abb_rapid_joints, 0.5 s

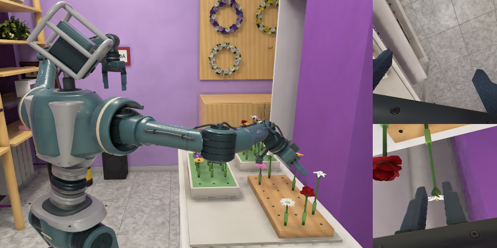R joints 92 89 -99 89 49 -61 68, 454 -680 219, 40 -58 -71, 81 58 -1, 22. L joints 140 39 -104 100 131 -102 60, 373 164 465, 0 0 -100, 0 100 0, 110. Torso joints 492. Base. Camera -521 -838 639, 80 54 -26, 55 -83 0
T_ROB_R: MoveAbsJ [91.9,89.4,-99.2,89.4,48.5,-60.7,67.9], vmax, fine, tool0;
T_ROB_R: g_MoveTo 21.8;
T_ROB_L: MoveAbsJ [140.3,39.0,-104.5,99.9,131.0,-101.7,60.2], vmax, fine, tool0;
T_ROB_L: g_MoveTo 110.0;
Set_torso [492.3];
Set_base [0.0,0.0,0.0];

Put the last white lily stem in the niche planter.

T_ROB_R: MoveAbsJ [94.1,80.1,-112.9,70.4,53.9,-46.0,66.7], vmax, fine, tool0;
T_ROB_L: MoveAbsJ [140.3,39.0,-104.4,99.9,131.0,-101.7,60.2], vmax, fine, tool0;
Set_base [-0.1,0.0,0.0];
